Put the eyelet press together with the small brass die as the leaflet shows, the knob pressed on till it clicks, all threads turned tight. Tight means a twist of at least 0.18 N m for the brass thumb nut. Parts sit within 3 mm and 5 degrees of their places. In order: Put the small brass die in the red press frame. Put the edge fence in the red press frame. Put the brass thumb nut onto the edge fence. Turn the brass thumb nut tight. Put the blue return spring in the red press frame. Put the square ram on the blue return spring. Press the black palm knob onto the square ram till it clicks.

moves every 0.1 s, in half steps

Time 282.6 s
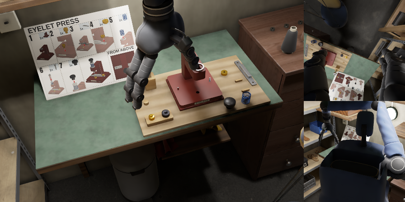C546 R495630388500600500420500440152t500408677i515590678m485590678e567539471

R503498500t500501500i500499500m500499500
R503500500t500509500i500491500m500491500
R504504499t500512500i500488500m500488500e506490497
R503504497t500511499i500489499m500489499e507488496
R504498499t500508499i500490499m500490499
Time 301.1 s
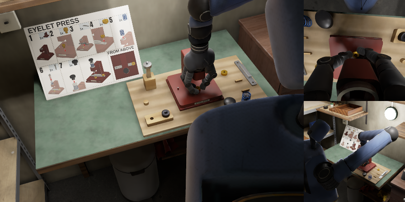C546 R524716471500600500404500473009t500484676i515515678m485516678e621582458

hold
R499502499
R499506499
R499510499
R497508497
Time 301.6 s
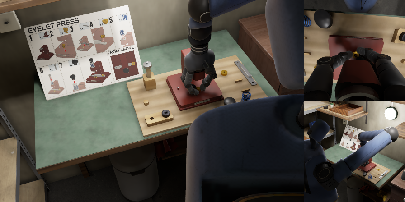C546 R524718471500600500404500473009t500484676i515515678m485516678e621583459

R497504497
R499500499
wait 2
Rt500506498i500494498m500493498
R499498499t500502499i500498499m500498499
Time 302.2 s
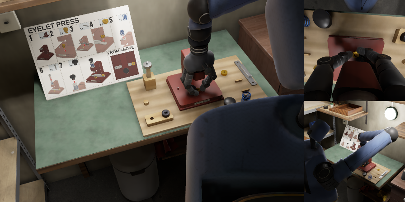C546 R524718471500600500404501473009t500484676i515515678m485516678e620584459

Rt500499500i500501500m500501500
Rt500498500i500502500m500502500
Rt500497500i500503500m500503500
Rt500496500i500504500m500504500
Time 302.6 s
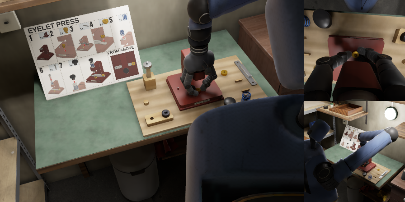C546 R524718471500600500404501473014t500481677i515517678m485518678e621584459

Rt500494500i500507500m500507500
Rt500496500i500507500m500507500
Ri500506500
R499498499t500498500i500505500m500505500
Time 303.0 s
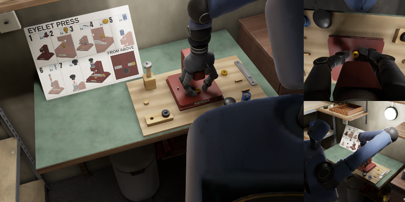C546 R524718471500600500404500473027t500475677i515525678m485525678e621584459

R499490493t500489500i500513500m500513500e503494497
R501480486t500481500i500522499m500523499e507486493
R506472459t500476500i500525499m500530498e516482491
R513472431t500478500i500520500m500521500e526482490
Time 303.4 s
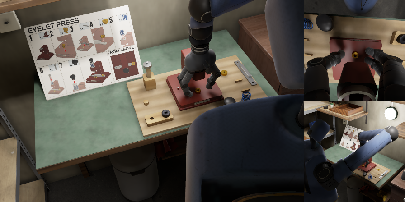C546 R525715467500600500404500473066t500457677i515545678m485547678e622581457

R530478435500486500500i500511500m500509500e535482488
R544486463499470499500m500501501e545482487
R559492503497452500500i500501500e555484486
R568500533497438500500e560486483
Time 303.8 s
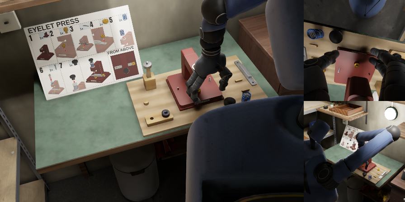C546 R534712459500600500411500455090t500444677i515556678m485556678e631576454

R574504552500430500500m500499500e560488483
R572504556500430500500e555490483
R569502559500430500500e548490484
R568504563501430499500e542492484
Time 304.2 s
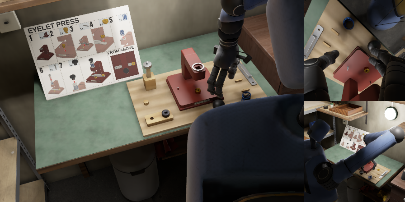C546 R549713471499600499444499417090t500444677i515556678m485556678e642573450

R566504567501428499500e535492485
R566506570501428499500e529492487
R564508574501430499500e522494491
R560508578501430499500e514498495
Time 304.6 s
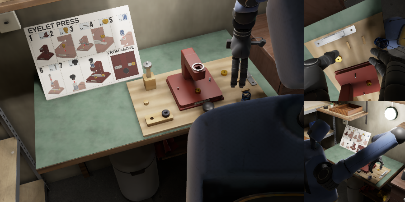C546 R563715486500600499493499400090t500444677i515556678m485556678e649571447

R554508575501434499500e521518502
R548508567503442500500e528530507
R537506547503456500500e529536509
R527504530501470499500e528538510
